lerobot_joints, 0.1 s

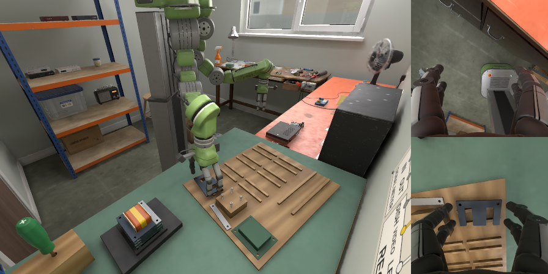R joints 67 -22 80 48 129 136 -69, 235 -570 904, 0 0 -100, -66 75 0, 98, tips 18 -57 147, 18 57 147, -18 57 147, -18 -57 147. L joints 8 -20 57 71 51 -136 132, 449 251 846, 0 0 -100, 0 -100 0, 126, tips 18 74 147, 18 -74 147, -18 -74 147, -18 74 147. Torso joints 730. Base. Camera 349 -1036 1378, -19 82 -54, 98 21 -3
{"right_j1.pos": 67.4, "right_j2.pos": -21.6, "right_j3.pos": 80.3, "right_j4.pos": 47.9, "right_j5.pos": 129.0, "right_j6.pos": 135.6, "right_j7.pos": -69.4, "right_grip.pos": 78, "right_thumb_x.pos": 18.4, "right_thumb_y.pos": -57.0, "right_thumb_z.pos": 147.1, "right_index_x.pos": 18.4, "right_index_y.pos": 56.9, "right_index_z.pos": 146.9, "right_middle_x.pos": -18.4, "right_middle_y.pos": 56.6, "right_middle_z.pos": 146.8, "right_ring_x.pos": -18.4, "right_ring_y.pos": -56.5, "right_ring_z.pos": 146.7, "left_j1.pos": 8.3, "left_j2.pos": -20.5, "left_j3.pos": 56.6, "left_j4.pos": 70.5, "left_j5.pos": 50.8, "left_j6.pos": -135.7, "left_j7.pos": 132.5, "left_grip.pos": 100, "left_thumb_x.pos": 18.4, "left_thumb_y.pos": 74.0, "left_thumb_z.pos": 146.6, "left_index_x.pos": 18.4, "left_index_y.pos": -74.1, "left_index_z.pos": 146.5, "left_middle_x.pos": -18.4, "left_middle_y.pos": -74.1, "left_middle_z.pos": 146.5, "left_ring_x.pos": -18.4, "left_ring_y.pos": 74.1, "left_ring_z.pos": 146.5, "t1.pos": 730.4, "forward.pos": 0.0, "left.pos": 0.0, "turn_left.pos": 0.0}

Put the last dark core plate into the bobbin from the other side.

{"right_j1.pos": 67.7, "right_j2.pos": -21.1, "right_j3.pos": 77.2, "right_j4.pos": 48.9, "right_j5.pos": 131.1, "right_j6.pos": 132.8, "right_j7.pos": -67.7, "right_grip.pos": 78, "right_thumb_x.pos": 18.4, "right_thumb_y.pos": -56.3, "right_thumb_z.pos": 147.0, "right_index_x.pos": 18.4, "right_index_y.pos": 57.3, "right_index_z.pos": 146.7, "right_middle_x.pos": -18.4, "right_middle_y.pos": 57.0, "right_middle_z.pos": 147.1, "right_ring_x.pos": -18.4, "right_ring_y.pos": -57.3, "right_ring_z.pos": 146.6, "left_j1.pos": 8.3, "left_j2.pos": -20.5, "left_j3.pos": 56.6, "left_j4.pos": 70.5, "left_j5.pos": 50.8, "left_j6.pos": -135.7, "left_j7.pos": 132.5, "left_grip.pos": 100, "left_thumb_x.pos": 18.4, "left_thumb_y.pos": 74.0, "left_thumb_z.pos": 146.6, "left_index_x.pos": 18.4, "left_index_y.pos": -74.1, "left_index_z.pos": 146.5, "left_middle_x.pos": -18.4, "left_middle_y.pos": -74.1, "left_middle_z.pos": 146.5, "left_ring_x.pos": -18.4, "left_ring_y.pos": 74.1, "left_ring_z.pos": 146.5, "t1.pos": 730.4, "forward.pos": 0.1, "left.pos": 0.0, "turn_left.pos": 0.0}
